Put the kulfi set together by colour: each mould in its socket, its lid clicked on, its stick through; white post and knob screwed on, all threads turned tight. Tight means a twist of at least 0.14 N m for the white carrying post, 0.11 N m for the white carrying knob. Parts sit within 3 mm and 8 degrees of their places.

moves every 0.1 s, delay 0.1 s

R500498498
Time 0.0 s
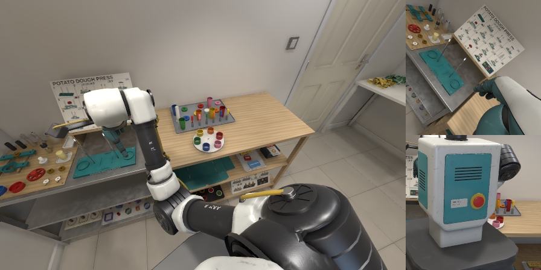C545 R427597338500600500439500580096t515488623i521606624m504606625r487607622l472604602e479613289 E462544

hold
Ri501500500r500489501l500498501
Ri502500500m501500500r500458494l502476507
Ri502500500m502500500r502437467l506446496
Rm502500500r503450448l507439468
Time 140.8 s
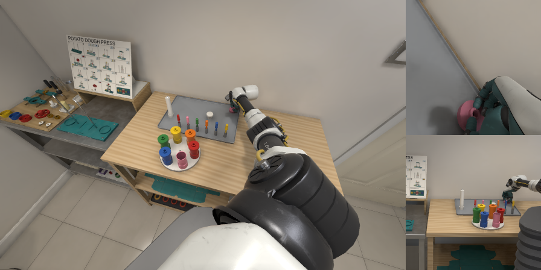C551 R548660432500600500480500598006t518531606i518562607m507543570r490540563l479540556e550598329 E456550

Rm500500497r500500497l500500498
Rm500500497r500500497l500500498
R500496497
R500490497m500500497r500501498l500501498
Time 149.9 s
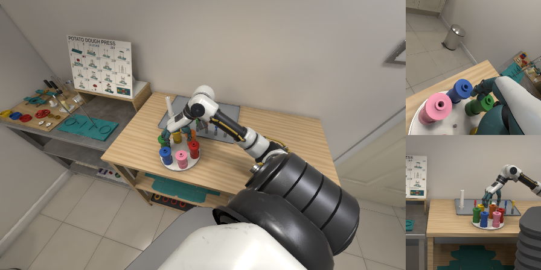C550 R474630349500600500401500484072t515505625i524592626m506593625r490540566l479539560e558611314 E456550

R494496533500498500500t500512500i500488500m500488500
R494497536500497500500t500510500i500488500m500488500
R494498537500497500500t500509500i500488500m500488500
R493499537501497500500t500499500i500499500m500499500
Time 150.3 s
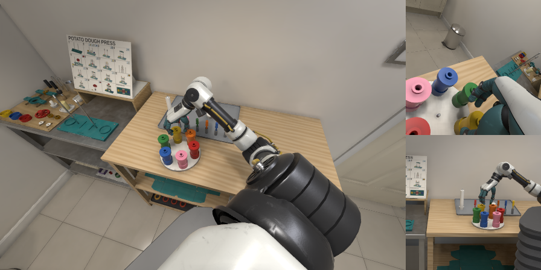C551 R472629364500600500402500481040t515521625i524576626m506575625r490540566l479539560e548611318 E456550

R494499538501497500500t501505499i500497499m500497499r500501499l500501499
R494500537501497500500t500500499i500498500m500499500r500501500
R495500536t500506499i500495499m500495499r500500499
R494500537501498500500t500508498i499494499m500495499r500500497l501500497
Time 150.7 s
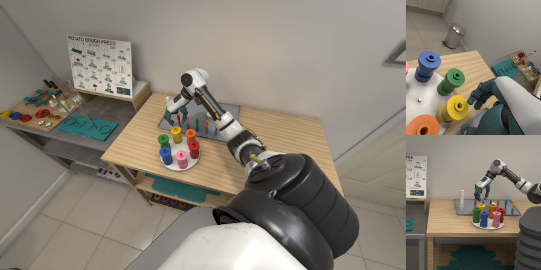C551 R470630377500600500403500477033t515524624i524572625m506572625r490541566l478539559e535609324 E456550

R495500536501497500500t500501500i500497500m500497500r500500501l500500501
R495500532501497500500t500499500i500500501m500500501r500500501l500500501
R496500527t500497502i500500501m500500501
R497500519501499499500t500501500m500499500
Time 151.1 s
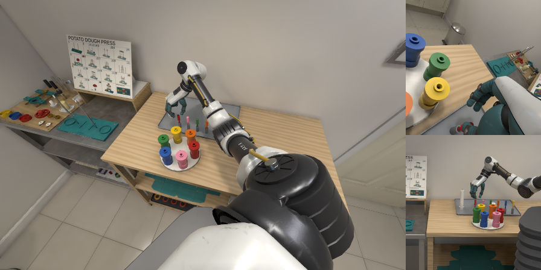C551 R468631391500600500404500474026t515527623i524568625m506568625r490540566l478539559e522601330 E456550

R498500511t500499501i500499500m500499500
R499499504501499500500t500499500
Rm500501500
hold
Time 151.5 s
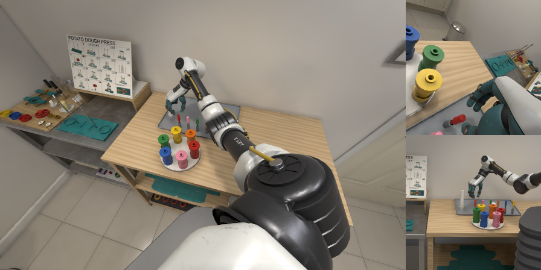C551 R468632397500600500404500472026t515526624i524568625m506567625r490540566l478539559e516596333 E456550

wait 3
R501498498
R502497497
hold
hold
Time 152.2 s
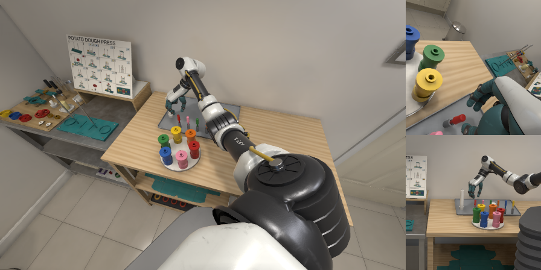C551 R468632397500600500404500472027t515526624i524568625m506568625r490540566l478539559e516596333 E456550

hold
R500504498
R500511498
R500516498
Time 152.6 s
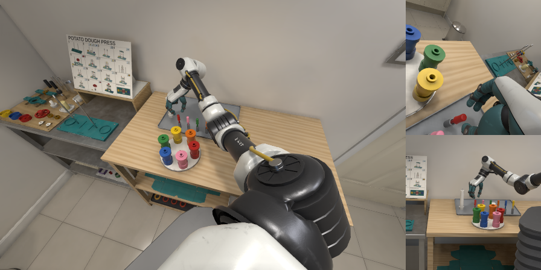C551 R468632397500600500404500472027t515526624i524568625m506568625r490540566l478539559e516596333 E456550

R500517498t500505500i500495500m500495500
R500514498
R500511498i500495500m500495500
R500505498t500504500i500494500m500495500
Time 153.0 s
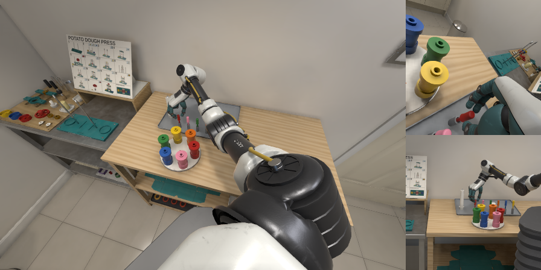C551 R468639397500600500404500472020t515529624i524564626m506565625r490540566l478539559e516598332 E456550

R500502498t500504500i500495500m500495500
Rt500504500i500494500m500495500
Rt500504500i500494500m500495500
Rt500499500i500494500m500495500
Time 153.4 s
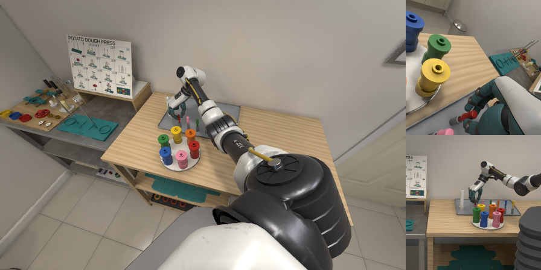C551 R468641397500600500404500472009t515533624i524557626m506558626r490540566l478539559e516598332 E456550

Rt500503499i500498499m500499499
Rt501508497i499498498m500498498r500500499l501500499
Rt501514496i499498498m500497498r500500497l501500497
Ri499496498m500496498
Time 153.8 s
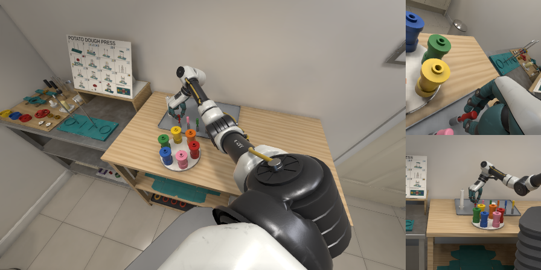C551 R468641397500600500404500472007t515534624i524556625m506557625r490540565l479539559e516598332 E456550

R500493498t501511497i499495498m500495498r500500497l500500497
R500484498i498494498r500500497l500500498
R501474498l500500498
R500468498t501510497r500500497l501501498
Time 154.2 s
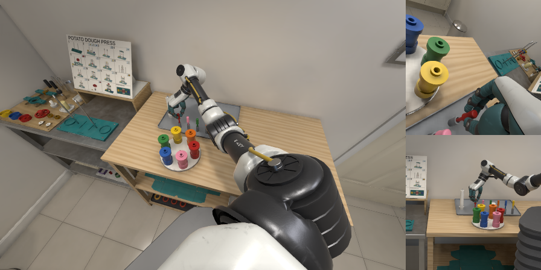C551 R468639397500600500404500472006t515535624i524556625m507558625r490540562l479540555e516598332 E456550

R501466496
R503466492499498500500i499494498r500501497l500501498
R508466484499494500500
R512466474500491500500
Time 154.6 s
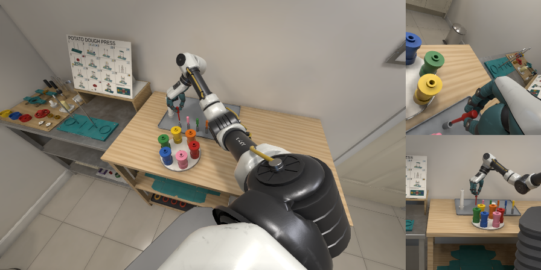C551 R468627396500600500404500471006t515535624i523556625m507557625r491540559l479541553e518596334 E456550

R516468463500487499500m499494497r499501499l500501499
R520470455500484500500
R523475450499482500500
R524481448499481500500m500495498r500501499l500500499
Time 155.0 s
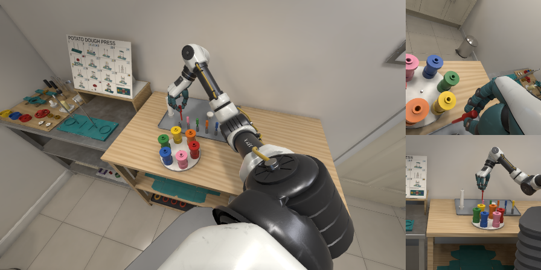C551 R474614384500600501410501457006t515535624i524556625m506557625r490542557l478542552e528598333 E456550

R524489447499481500500
R524496447499481500500
R522501450498482500500
R519504456498484500500
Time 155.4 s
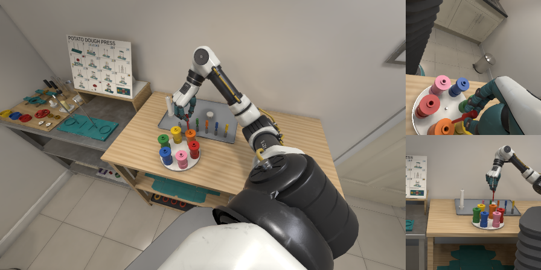C551 R483610364500600502424501436006t515535624i524556625m506557625r490542556l478542551e547597330 E456550

R514506467499488500500
R509506477499492500500
R505504487499496500500
R501502494499498500500
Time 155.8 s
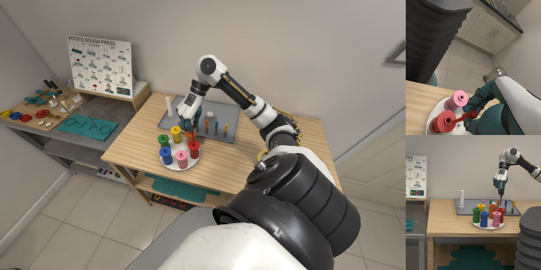C551 R489612351500600501436501423006t515535624i524556625m506557625r490542556l478542551e560593328 E456550

R500500498
hold
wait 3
R499499500
hold
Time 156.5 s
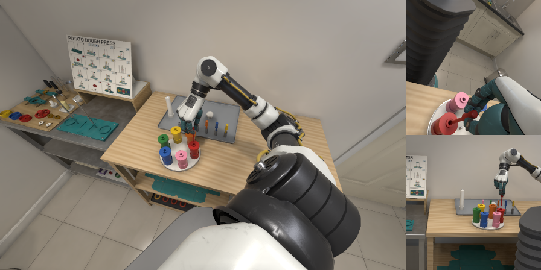C551 R490613349500600500437500422006t515535624i524556625m506557625r490542556l478542551e561593327 E456550

hold
hold
R499503499
R499508499
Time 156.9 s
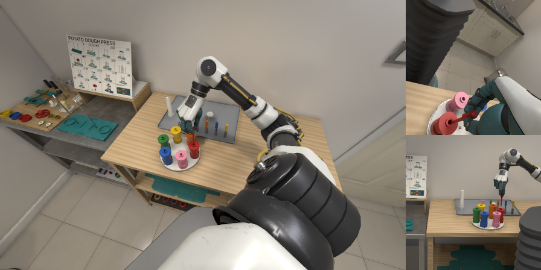C551 R490613350500600500437500422006t515535624i524556625m506557625r490542556l478542551e561593327 E456550

R499515499
R499518499
R499523499
R499526499
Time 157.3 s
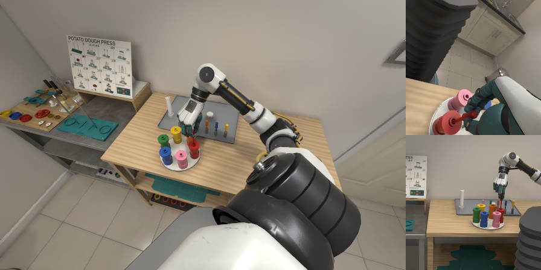C551 R489620350500600500437500422006t515535624i524556625m506557625r490542556l478542551e561596326 E456550

R499526499
R499522499
R499515499
R499509499
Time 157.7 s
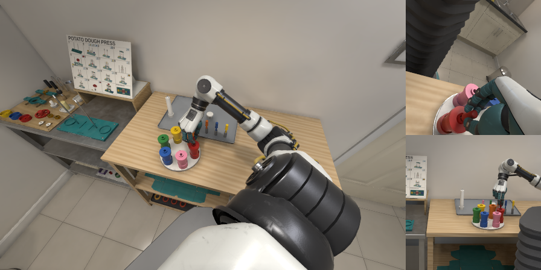C551 R489629350500600500437500422006t515535624i524556625m506557625r490542556l478542551e559602322 E456550

R499503499
hold
R500500499
hold
hold
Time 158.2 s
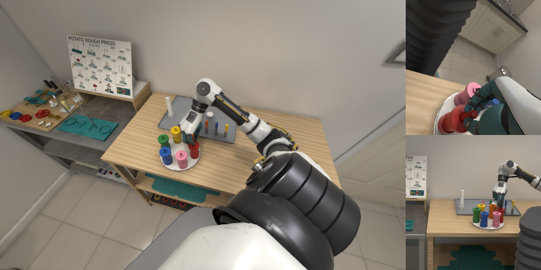C550 R489631350500600500437500422006t515535624i524556625m506557625r490542556l478542551e559603321 E456550

Rt500505499i500497499m500497499
R500499499t500501500i500499500m500499500
R500498499t500498500i500502500m500502500
R499496499t500496500i500505500m500505500
R499491499t500491500i501512500m500510500r500499502l500499501
R499484499i500511500m500510500r500497503l501497503
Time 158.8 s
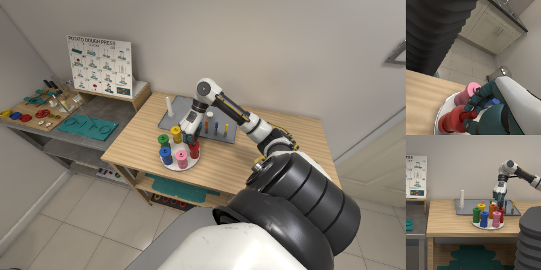C551 R489631350500600500437500422009t515533624i524557626m506559625r490542556l478542551e559603321 E456550

R499481500t500496500i499507500m500506500r500499506l501498505
R499481503500501500500t500499500i499502500m500501500r500499504
R497485510500504500500r500500503l500500502
R495489519500508500500r500500502l500500502
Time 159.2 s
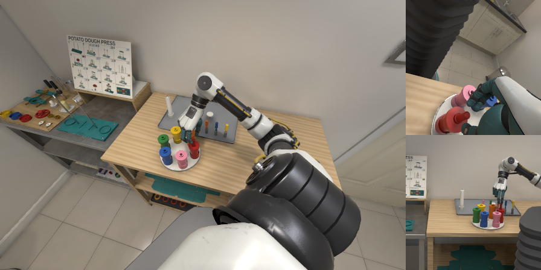C551 R489625350500600500437500422028t515526624i524568625m506568625r490540561l479539555e560600323 E456550

R492494531500512500500i500499500r500500502
R490498540500515500500r500500502
R489503547500517500500r500500502l500500502
R488507550501519500500r500500502
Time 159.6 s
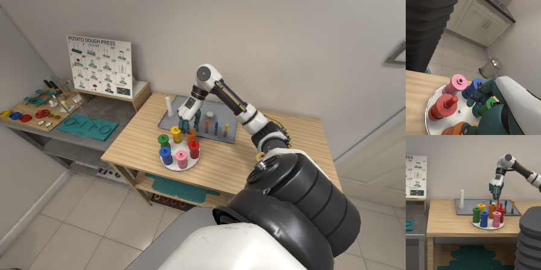C551 R487623361500600500426500432027t515526624i524568625m506568625r490540564l478539557e553600326 E456550

R488509551501519500500
R489510550501519500500r500500501l501500501
R490511545501517500500
R492511537501515499500
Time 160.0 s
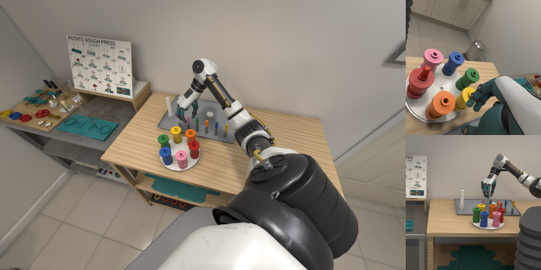C551 R483626381500600499412499453027t515526624i524567625m506568625r490540566l478539559e539601330 E456550

R494509526502510499500
R496507516502507500500
R498504507
hold
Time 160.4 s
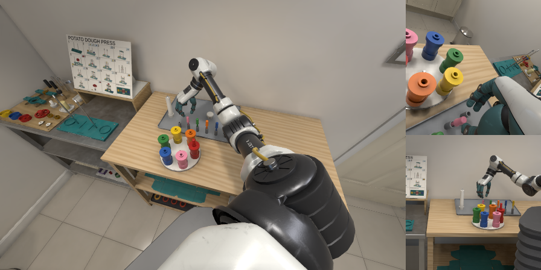C551 R480631393500600499406500467027t515526624i524567625m506568625r490540566l479539559e530599332 E456550

hold
hold
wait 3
R501498498
hold
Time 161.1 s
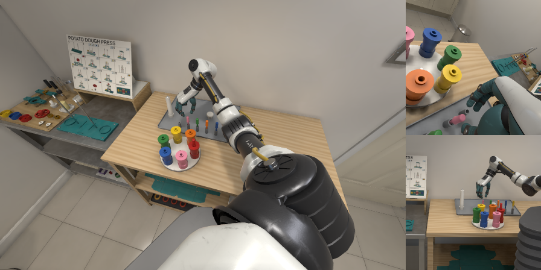C551 R480631394500600500405500468027t515526624i524567625m506568625r490540566l479539559e529599332 E456550

hold
R500498498
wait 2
R500504498
R500510498
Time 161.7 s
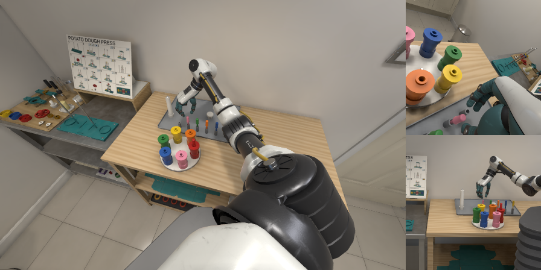C551 R480631394500600500405500468027t515526624i524567625m506568625r490540566l479539559e530599332 E456550

R500515498
R500516498t500505500i500495500m500495500
R500514498
R500510498t500505500i500495500m500495500
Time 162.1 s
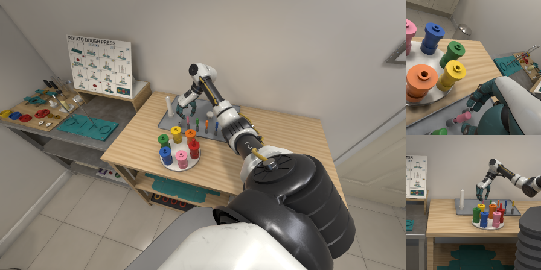C551 R480636394500600500405500468027t515526624i524567625m506568625r490540566l479539559e529601331 E456550

R500505498t500504500i500494500m500495500
R500502498t500504500i500495500m500495500
Rt500504500i500494500m500495500
Rt500504500i500494500m500495500
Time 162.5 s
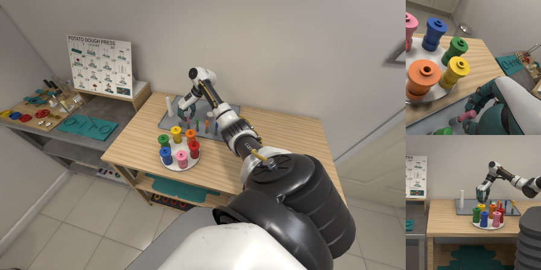C551 R480640394500600500405500468012t515533624i524559626m506560625r490540566l479539559e529601330 E456550

Rt500499500m500497500
Rt500505499i499498499m500498499
Rt501510497i499498498m500498498r500500497l500500498
Rt501513496i499498498m500497498
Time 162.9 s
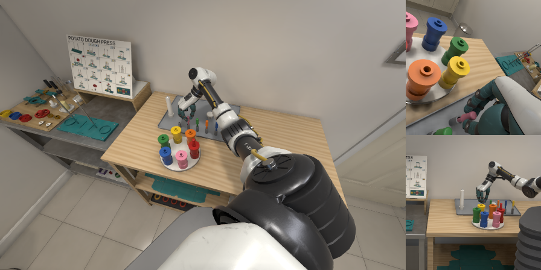C551 R480641394500600500405500468008t515532625i524555626m506556626r490540566l479539559e529602330 E456550

Rt501511496i499496498r500500497l501500497
R500493498t501510497i499494498m499494498r500500497
R500483498i499493498r500500497l501501497
R501473499r500500497
